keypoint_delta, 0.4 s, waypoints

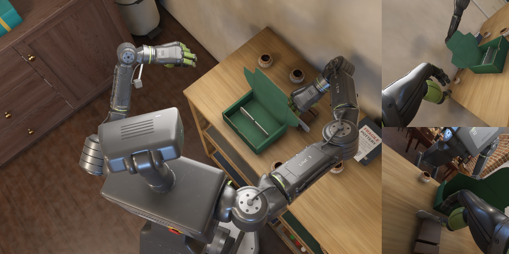R 188 1370 583, -20 98 -4, -85 -19 -49, 16, tips 15 31 124, 24 63 125, 6 63 125, -10 40 66, -21 39 60. L -184 1258 748, 51 84 20, -86 50 9, 16, tips 15 -31 124, 24 -62 125, 6 -62 125, -10 -40 66, -21 -39 60. Base. Camera 1450, -13 92 37, 99 14 0

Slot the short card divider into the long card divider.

R496534500497499498505501502t500500500i500500500m500500500r500500500l501500499 L500500500496502500504498500t500500500i500500500m500500500r500500500l500500500 B500500500
